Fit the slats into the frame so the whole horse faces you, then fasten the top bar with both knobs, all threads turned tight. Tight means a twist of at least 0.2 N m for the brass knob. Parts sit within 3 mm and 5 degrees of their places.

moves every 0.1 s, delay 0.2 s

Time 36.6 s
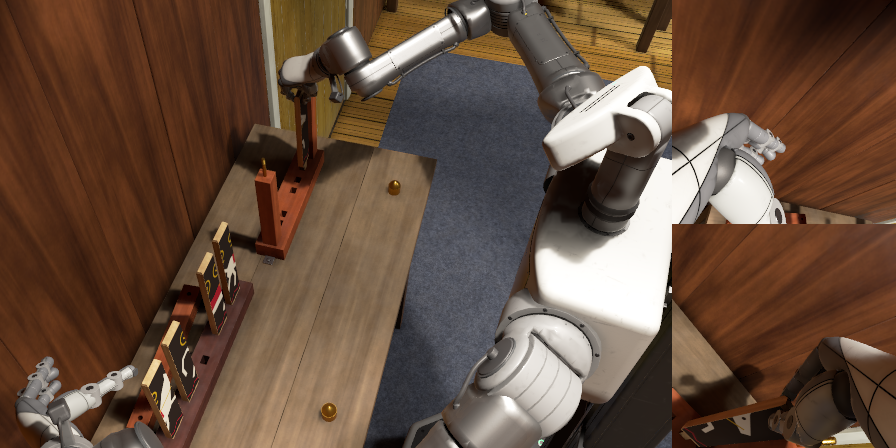C551 R478758551503594535402496520000t517542634i517565636m507549568r489547561e587697551 L417704354525540588595471487104t509510633i525388635m507387635r489387631e489743297

R502507499t505539478
R501506499t505539478
R501506500t505539478
R501505500t505539478
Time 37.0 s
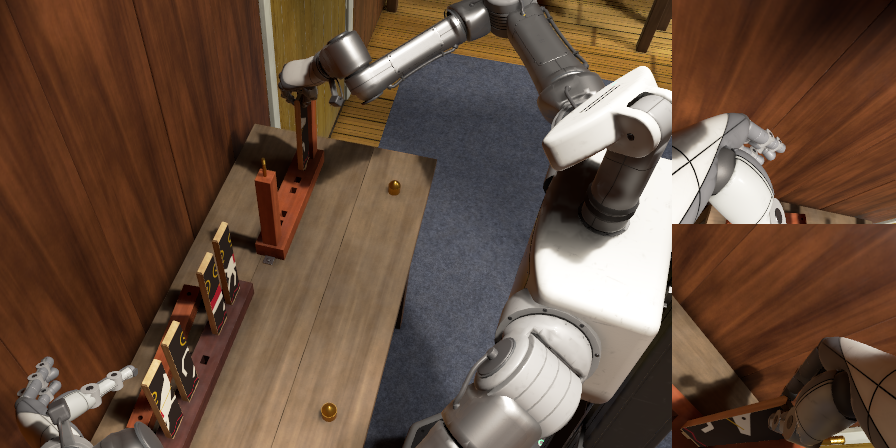C551 R478760551503593535402496520000t517542634i517565636m507549568r489547561e587697551 L417704354525540588595471487104t509510633i525388635m507387635r489387631e489743297

Rt505539478
Rt505539479
R502502500t505539479
Rt505539478
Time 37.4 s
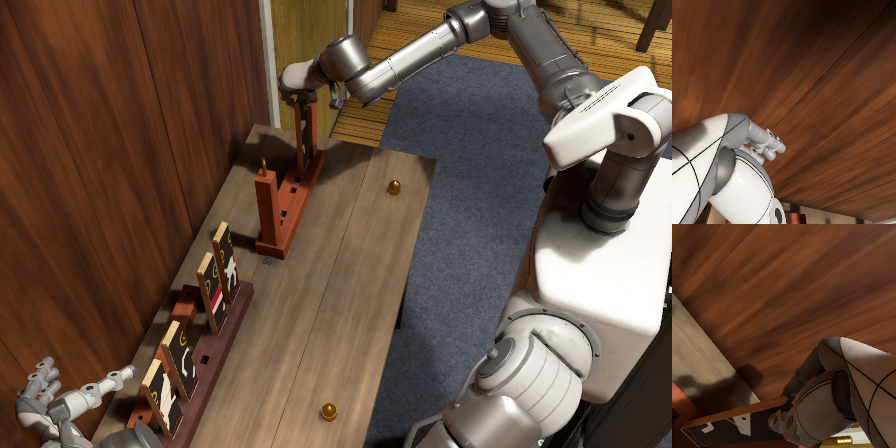C551 R478762551503593535402496520000t517542634i517565636m507549568r489547561e587698551 L417703354525540588595471487104t509510633i525388635m507387635r489387631e489743297

Rt503528487i506468485
R501501500t501509497i502490497
Rt500499500i500501500
hold
Ri499500500
Rt500500499i500500499
